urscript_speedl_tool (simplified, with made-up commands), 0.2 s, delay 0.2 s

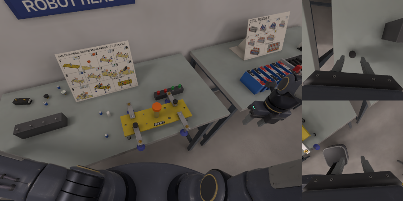R 430 526 269, 0 100 0, 99 0 -13, 50. L -774 670 176, 0 100 0, 94 0 34, 50. Base. Head 1 54. Camera 1595, 0 81 59, 100 0 0

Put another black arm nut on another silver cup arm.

right: speedl(in_tool([0.000, 0.002, 0.001, 0.00, 0.00, 0.00]), a=5)
right: rq_move(139)
left: speedl(in_tool([-0.001, 0.001, 0.065, 0.00, 0.00, 0.00]), a=5)
left: rq_move(138)
set_base([0.000, 0.000, 0.00])
set_head([0.00, 0.00])
